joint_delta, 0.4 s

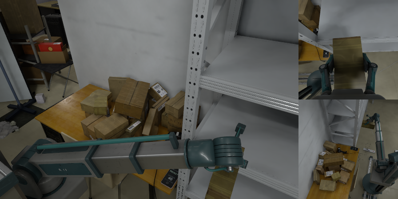R joints 73 110 134 130 37 -95 116, 395 -649 445, 63 0 -78, 0 -100 0, 69. Torso joints 635. Base. Camera -160 -690 1053, 68 46 -58, 54 -84 -3

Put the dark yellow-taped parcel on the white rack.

R441490509509511560537491 B500500500
